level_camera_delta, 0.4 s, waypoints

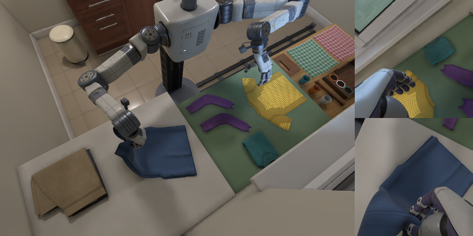R -199 742 193, -61 78 -14, 76 63 18, 4, tips 16 41 123, 21 60 126, 4 60 125, -13 55 122, -27 56 109. L 411 702 513, 0 100 0, -61 0 80, 83, tips 15 2 125, 21 -96 125, 4 -96 125, -13 -96 122, -28 -97 106. Base. Camera 914, 3 93 37, 100 -3 0

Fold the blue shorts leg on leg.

R548483509494500526496t503525488i498482493m501492497r500499500l500499500 L500500500500500500501t500500500i500500500m500500500r500500500l500500500 B500500500
